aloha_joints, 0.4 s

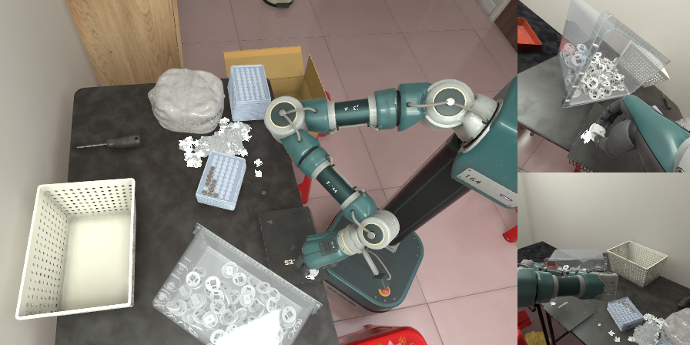R joints 53 58 -76 133 30 -107 114, 417 -208 70, 0 0 -100, 70 -72 0, 15, tips 14 30 125, 24 60 126, 7 59 124, -10 42 56, -22 42 51. Torso joints 611. Camera 731 -259 949, -45 -21 -87, -56 82 10
[0.921, 1.009, -1.330, 2.326, 0.520, -1.863, 1.985, 0.15, 0.014, 0.030, 0.125, 0.024, 0.060, 0.126, 0.007, 0.059, 0.124, -0.010, 0.042, 0.056, -0.022, 0.042, 0.051, 0.611]

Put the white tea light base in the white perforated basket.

[0.932, 1.008, -1.323, 2.330, 0.535, -1.872, 1.981, 0.00, 0.016, 0.044, 0.121, 0.023, 0.052, 0.124, 0.006, 0.055, 0.123, -0.011, 0.043, 0.056, -0.021, 0.042, 0.051, 0.611]
